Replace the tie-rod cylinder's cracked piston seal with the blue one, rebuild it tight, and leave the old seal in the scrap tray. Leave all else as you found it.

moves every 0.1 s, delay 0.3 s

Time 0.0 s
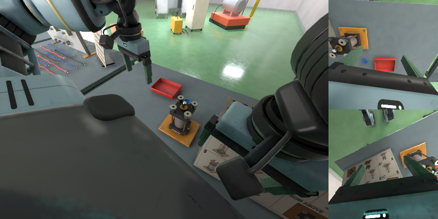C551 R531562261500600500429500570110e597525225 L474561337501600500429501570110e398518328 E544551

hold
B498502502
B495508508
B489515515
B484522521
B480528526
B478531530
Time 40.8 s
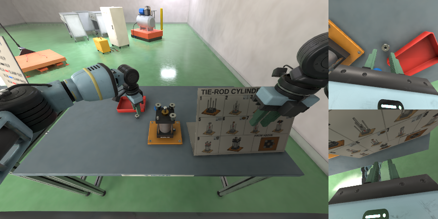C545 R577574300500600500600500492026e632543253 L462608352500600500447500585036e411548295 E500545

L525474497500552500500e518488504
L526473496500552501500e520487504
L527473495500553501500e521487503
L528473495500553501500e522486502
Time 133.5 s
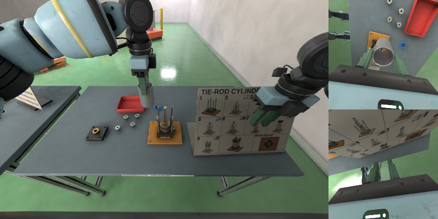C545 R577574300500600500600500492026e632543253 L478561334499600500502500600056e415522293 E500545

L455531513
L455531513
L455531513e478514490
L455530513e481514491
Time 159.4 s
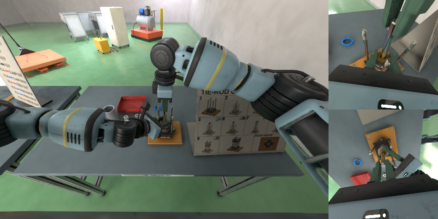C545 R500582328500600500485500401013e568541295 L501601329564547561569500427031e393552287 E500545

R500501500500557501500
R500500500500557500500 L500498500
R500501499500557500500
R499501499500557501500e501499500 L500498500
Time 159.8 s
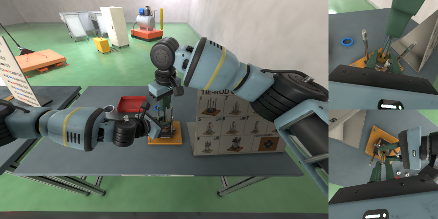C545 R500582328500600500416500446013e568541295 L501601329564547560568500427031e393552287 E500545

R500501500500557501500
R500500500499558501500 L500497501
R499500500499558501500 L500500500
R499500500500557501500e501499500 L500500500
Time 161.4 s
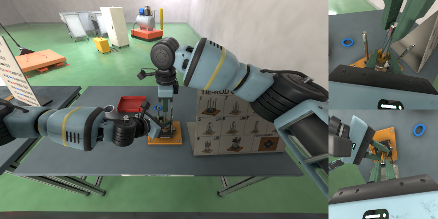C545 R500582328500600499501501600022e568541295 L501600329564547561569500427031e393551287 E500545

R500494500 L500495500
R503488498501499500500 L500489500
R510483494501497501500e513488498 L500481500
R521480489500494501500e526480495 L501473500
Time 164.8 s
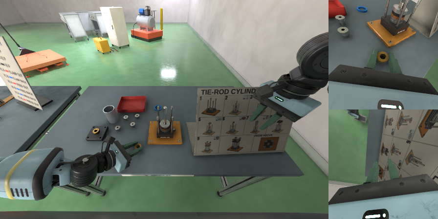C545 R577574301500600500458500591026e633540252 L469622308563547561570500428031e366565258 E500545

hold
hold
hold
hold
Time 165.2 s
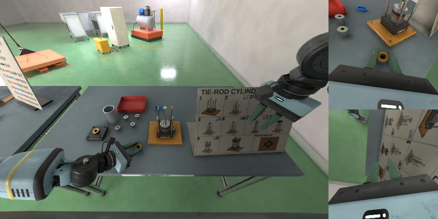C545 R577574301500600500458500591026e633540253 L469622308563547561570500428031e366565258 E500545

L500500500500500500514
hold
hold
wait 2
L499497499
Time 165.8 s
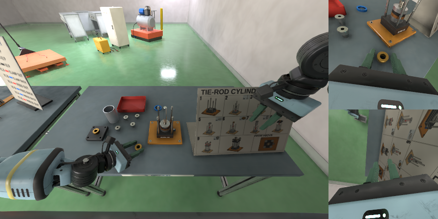C545 R577574301500600500458500591026e633540252 L469622308563547561570500428045e366565258 E500545

L497493497
L495486495
L493479493
L498473496
L507470503500501500512
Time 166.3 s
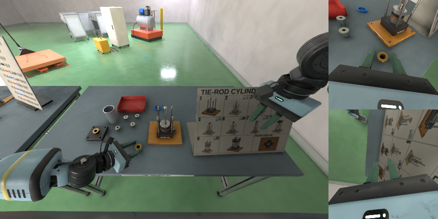C545 R577574301500600500458500591026e633540252 L468620307563547561570500428045e365564258 E500545

L520469512
L532470521
L538476523
L539486523
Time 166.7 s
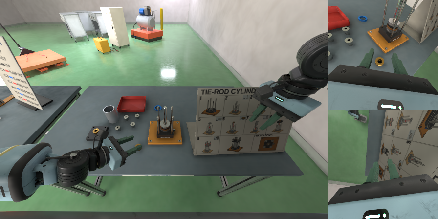C545 R577574301500600500458500591026e633540253 L469608307564547561569500428056e363557257 E500545

L535497521501500499500
L531506520
L526512519500500500500e528506522
L523513520
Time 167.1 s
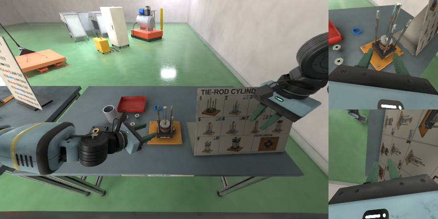C545 R577574301500600500458500591026e633540252 L483600315564548561569500428057e374553273 E500545

L519511518
L515509515
L511505511
L507503506
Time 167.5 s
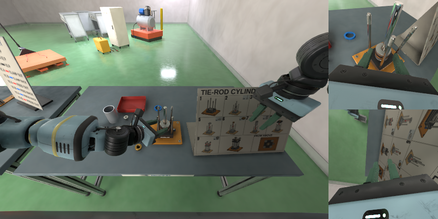C545 R577574301500600500458500591026e633540253 L497605325564547561569500428057e387556283 E500545

L503501503
hold
hold
L500500500500500500484
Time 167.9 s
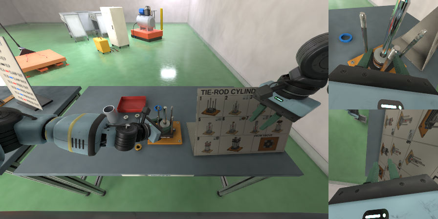C545 R577574301500600500458500591026e633540253 L501607328564547561569500427057e393558286 E500545

hold
hold
hold
L500500500500500500493
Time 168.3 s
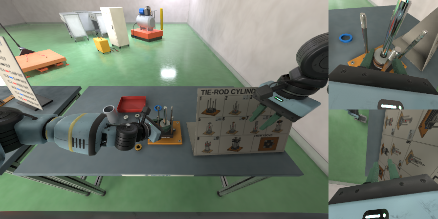C545 R577574301500600500458500591026e633540253 L501607329564547561569500428048e393558286 E500545

L500500500500500500504
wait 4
L500497500
L500493500
L500485500
L500477500
L500470500
L500465500
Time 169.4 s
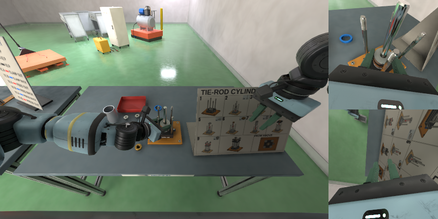C545 R577574301500600500458500591026e633540252 L501606329564547561569500428047e393557286 E500545

L501462500
L501460501
L500460500
L499461500
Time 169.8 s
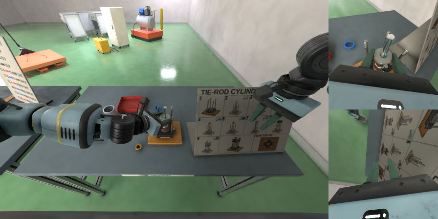C545 R577574301500600500458500591026e633540252 L501594329564547561569500428047e392547287 E500545

L492468500501499499500
L483478499502497498500
L470495497503495497500
L460511495503494497500
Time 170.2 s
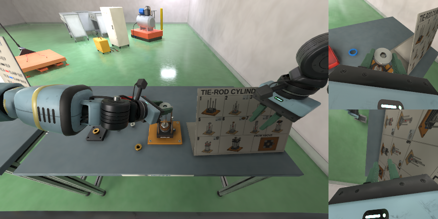C545 R577574301500600500458500591026e633540253 L501577329564547561569500428047e391534285 E500545

L456525494502494498500
L457534492501496499500
L460540491501497500500
L462542490500497500500
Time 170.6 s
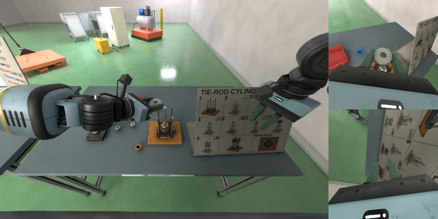C545 R577574301500600500458500591026e633540252 L489574328561543566573500432047e380535278 E500545

L463544489498497501500
L464544488498496502500
L464543488498494502500e486515474
L465541489497492502500
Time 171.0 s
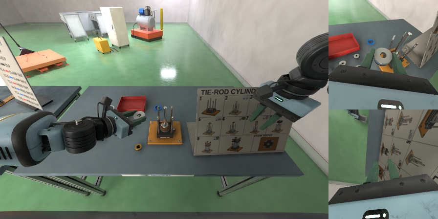C545 R577574301500600500458500591026e633540252 L471590324558541570577500436047e367548265 E500545

L472539491497492502500
L480535494498493501500
L490529497
L496522499
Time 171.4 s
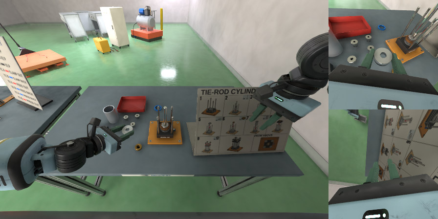C545 R577574301500600500458500591026e633540252 L458606320552545573581500442047e361555254 E500545

L500513499
L500506500
hold
L500500500500500500510
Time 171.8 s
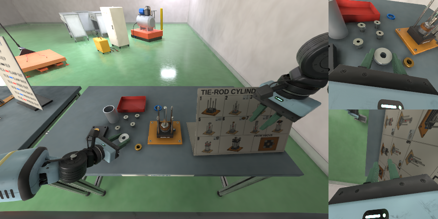C545 R577574301500600500458500591026e633540252 L450621318546547576586500448047e361561251 E500545

hold
hold
hold
hold
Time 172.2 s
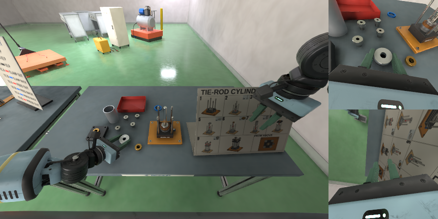C545 R577574301500600500458500591026e633540252 L450622318546547576586500448047e361562251 E500545

hold
L499496498
L498491496
L496483492
L497477490
L507475491500503500500
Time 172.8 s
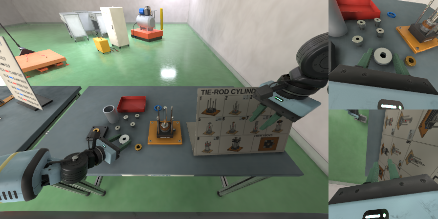C545 R577574301500600500458500591026e633540252 L450622318546547576586500448057e361562251 E500545

L520476494500506500500
L536478499500509500500
L549481502500511500500e518494539
L555483504500512500500e526492547
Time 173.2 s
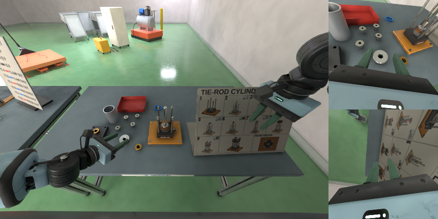C545 R577574301500600500458500591026e633540253 L450613314547547575585500447057e358557247 E500545

L554484505500511500500
L549489506500509500500
L542495507500506500500
L529499507500503500500
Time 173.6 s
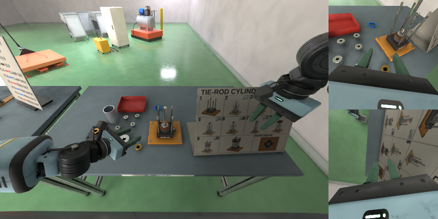C545 R577574301500600500458500591026e633540253 L466605314556547568577500436057e366555262 E500545

L517501506
L507501503
hold
hold
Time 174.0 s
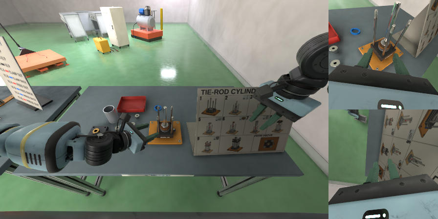C545 R577574301500600500458500591026e633540252 L487602316564547561569500428057e378554276 E500545

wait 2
L503502502
L506505506
L511508511
L515510515
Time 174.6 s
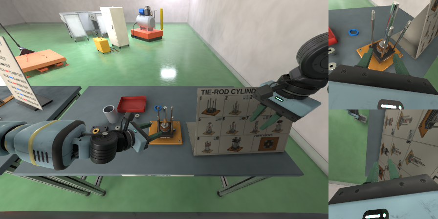C545 R577574301500600500458500591026e633540252 L489602317564547561569500428057e380554277 E500545

L517511517
L517510517
L514508514
L511505510500501499500
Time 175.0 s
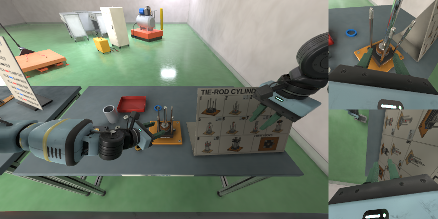C545 R577574301500600500458500591026e633540252 L493605321564547561569500428057e385557281 E500545

L507503507
L504502505
L502501502
L501500500
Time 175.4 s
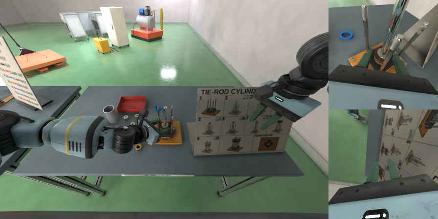C545 R577574301500600500458500591026e633540252 L499608327564547561569500427057e391559285 E500545

L500500500500500500485
hold
hold
hold
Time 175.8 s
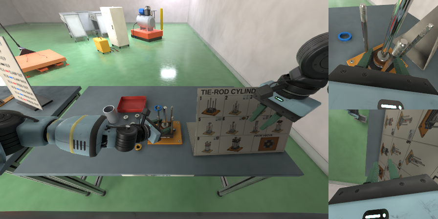C545 R577574301500600500458500591026e633540252 L501609329565547560568499427057e393560285 E500545

hold
L500500500500500500493
L500500500500500500504
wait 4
L500497500
L500492500
L500484500
L500478500
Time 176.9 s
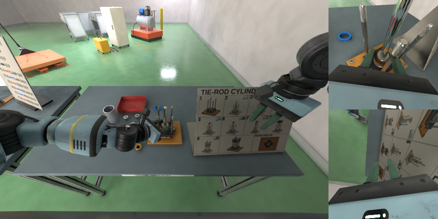C545 R577574301500600500458500591026e633540252 L501609329565547560568499427048e393560285 E500545

L500471500
L500465500
L501461500
L501460501
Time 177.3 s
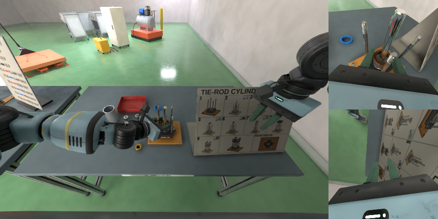C545 R577574301500600500458500591026e633540252 L501603329565547560568499427048e392555286 E500545

L500460501
L499461501500499500500
L496466505499495501500
L491474511498491502500
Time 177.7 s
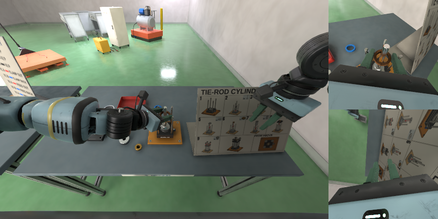C545 R577574301500600500458500591026e633540252 L501587329565547560568500427048e391542286 E500545

L481489521496483504500
L470505531494476505500
L463518536493473504500e509497505
L460525537492474504500
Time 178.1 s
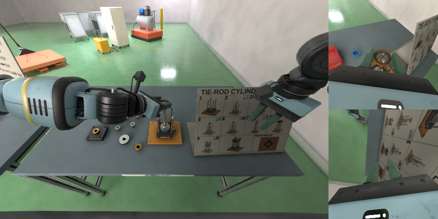C545 R577574301500600500458500591026e633540253 L499573331560549564573500432048e391530285 E500545

L460528535493477503500
L460530534494479502500
L460531534494480501500
L460530533495482501500
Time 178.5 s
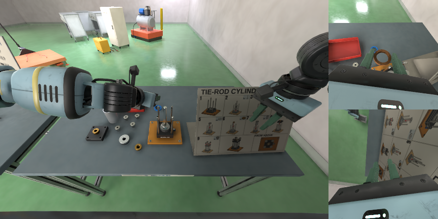C545 R577574301500600500458500591026e633540252 L485578345530559575593500463048e395528286 E500545

L461529533496483501500
L462528533496483500500
L463526533497484500500e512512507
L466523530498485500500
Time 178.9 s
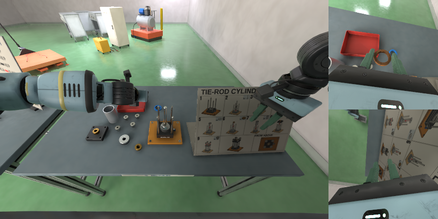C545 R577574301500600500458500591026e633540252 L468591361506566575600500492048e396534288 E500545

L475517522498489500500
L485511514499493500500
L493504507500496500500
hold
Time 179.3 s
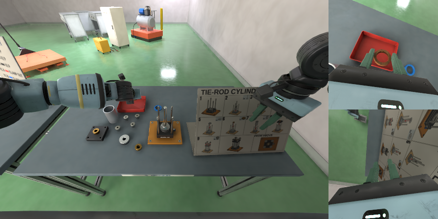C545 R577574301500600500458500591026e633540252 L452603375488570571599500516048e401540291 E500545

hold
hold
hold
L500504503
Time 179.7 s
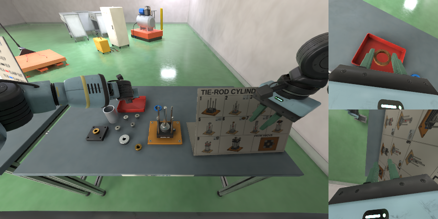C545 R577574301500600500458500591026e633540253 L448606379483571569597500523048e403542292 E500545

L499509506
L498515509
L498519511
L498522508
L499522504
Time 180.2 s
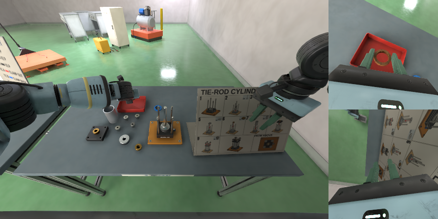C545 R577574301500600500458500591026e633540253 L448608381484571569597500523048e404543292 E500545

L500518501
L500512500
L500506499
hold
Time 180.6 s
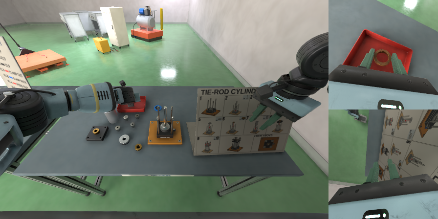C545 R577574301500600500458500591026e633540252 L447617384484571569597500523048e407549293 E500545

hold
L500501500
L500502501
L500504500
L500504500
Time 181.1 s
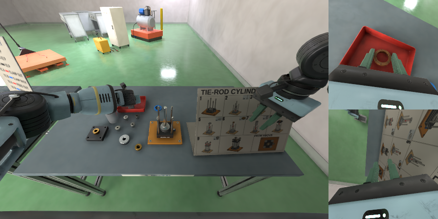C545 R577574301500600500458500591026e633540253 L447620384484571569597500523048e408551293 E500545

L500504500
L500500500
hold
hold
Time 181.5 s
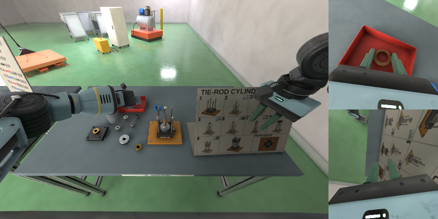C545 R577574301500600500458500591026e633540253 L447621384484570569597500523048e408552294 E500545

hold
hold
hold
L500500500500500500512
hold
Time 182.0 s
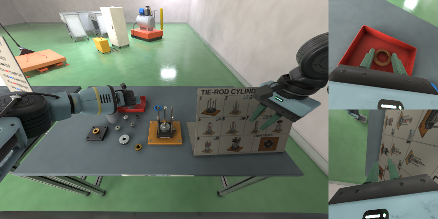C545 R577574301500600500458500591026e633540253 L447621384484571569597500523048e408552294 E500545

hold
hold
L500498500
L500494500
